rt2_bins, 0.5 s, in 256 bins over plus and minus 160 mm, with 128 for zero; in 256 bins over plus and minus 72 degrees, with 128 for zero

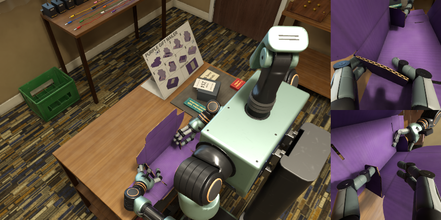R 349 -79 893, 23 79 -57, 20 54 82, 49, tips 0 -33 146, 12 33 147, -12 33 147. L 377 90 839, 29 -84 -45, -95 -20 -24, 42, tips 0 22 142, 12 -38 146, -12 -36 147. Base. Camera -63 524 2010, 41 -49 -77, -76 -64 0

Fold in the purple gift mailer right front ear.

0 98 43 125 138 179 91 154 128 127 128 128 128 128 128 128 128 128 127 128 128 128 128 200 128 128 128 128 128 128 128 128 128 128 128 128
